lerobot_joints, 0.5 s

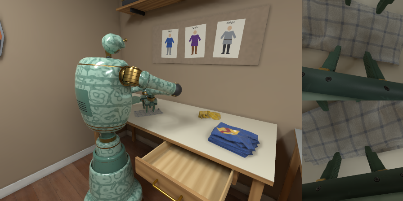R joints 76 29 -96 108 84 -80 48, 426 -48 843, 12 21 -97, 85 -53 -1, 54. L joints 49 9 -41 76 99 -125 -35, 484 43 843, -20 -32 -93, -85 52 0, 51. Torso joints 331. Base. Camera -505 -886 1320, 72 63 -29, 66 -75 -1
{"right_j1.pos": 76.0, "right_j2.pos": 29.0, "right_j3.pos": -96.1, "right_j4.pos": 107.7, "right_j5.pos": 83.9, "right_j6.pos": -79.7, "right_j7.pos": 47.8, "right_grip.pos": 49, "left_j1.pos": 48.8, "left_j2.pos": 8.9, "left_j3.pos": -40.9, "left_j4.pos": 76.0, "left_j5.pos": 98.8, "left_j6.pos": -125.1, "left_j7.pos": -35.3, "left_grip.pos": 46, "t1.pos": 330.8, "forward.pos": 0.0, "left.pos": 0.0, "turn_left.pos": 0.0}

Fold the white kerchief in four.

{"right_j1.pos": 73.6, "right_j2.pos": 28.0, "right_j3.pos": -96.3, "right_j4.pos": 104.9, "right_j5.pos": 81.0, "right_j6.pos": -77.4, "right_j7.pos": 46.0, "right_grip.pos": 49, "left_j1.pos": 47.2, "left_j2.pos": 7.8, "left_j3.pos": -40.9, "left_j4.pos": 74.5, "left_j5.pos": 94.9, "left_j6.pos": -122.0, "left_j7.pos": -38.0, "left_grip.pos": 46, "t1.pos": 330.8, "forward.pos": -0.1, "left.pos": 0.0, "turn_left.pos": 0.0}
